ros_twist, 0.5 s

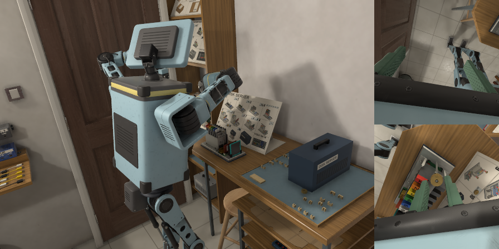R 416 106 166, -1 1 -100, 76 65 0, 30. L 312 410 348, 0 0 -100, 0 -100 0, 110. Base. Camera -553 -1092 791, 52 76 -39, 80 -60 -12

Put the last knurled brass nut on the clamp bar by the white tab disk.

right_twist: {linear: {x: -0.001, y: 0.001, z: 0.005}, angular: {x: 0.01, y: -0.01, z: 1.78}}
right_gripper: {position: 0.030}
left_twist: {linear: {x: 0.000, y: 0.000, z: 0.000}, angular: {x: 0.00, y: 0.00, z: 0.00}}
left_gripper: {position: 0.110}
cmd_vel: {linear: {x: 0.000, y: 0.000}, angular: {z: 0.000}}
